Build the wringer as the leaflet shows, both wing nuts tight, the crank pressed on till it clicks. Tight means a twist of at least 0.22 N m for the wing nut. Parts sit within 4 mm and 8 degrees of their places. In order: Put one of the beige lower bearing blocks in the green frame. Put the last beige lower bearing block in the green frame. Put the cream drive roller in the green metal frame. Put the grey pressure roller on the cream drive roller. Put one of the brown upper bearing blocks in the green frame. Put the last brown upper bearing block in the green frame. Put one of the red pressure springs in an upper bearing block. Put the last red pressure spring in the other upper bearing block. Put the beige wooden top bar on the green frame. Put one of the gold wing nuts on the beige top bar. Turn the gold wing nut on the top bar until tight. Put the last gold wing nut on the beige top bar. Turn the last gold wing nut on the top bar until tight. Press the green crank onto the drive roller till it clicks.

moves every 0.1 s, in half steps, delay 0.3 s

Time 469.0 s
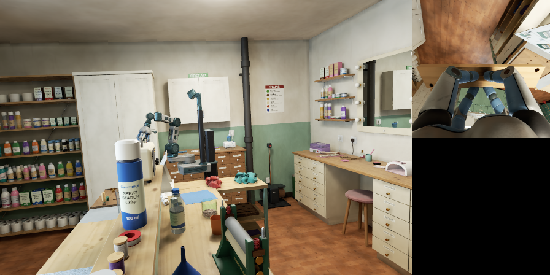C505 R349556791469593480484474405021t500480656i521500656m500520656r480500657e417515848

Ri471499482r530499482 B427503463
Ri471499481r530498482 B426503464
Ri471498481m499471482r530498482 B426503466
Ri471498481m499471482r530498482 B426503465
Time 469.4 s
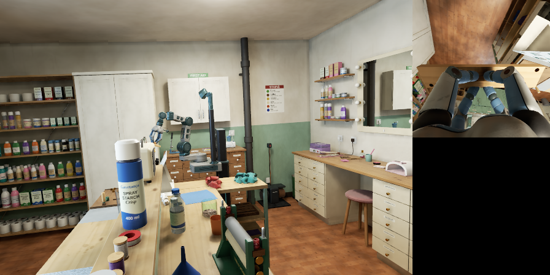C505 R374556809466593484473474407021t500480656i521500656m500520656r480500657e448515858

Ri471498481m499471482r530498482 B427502466
Ri471498481m499471482r530498482 B428502466
Ri471498481m499471482r530498482 B430503465
Ri471498481m499471482r530498482 B432503465
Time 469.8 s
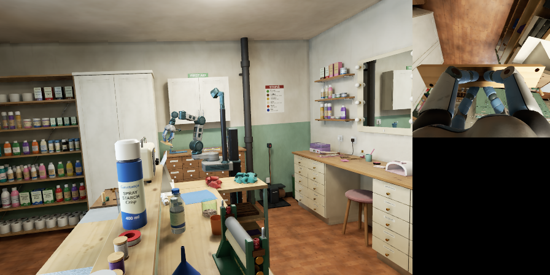C505 R401556825465593487463474411021t500480656i520500656m500520656r480500657e480515865

Ri471498481m499471482r530498482 B435502469
Ri471498481m499471482r530498482 B438502472
Ri471498481m499471482r530498482 B440502471
Ri471498481m499471482r530498482 B443502473
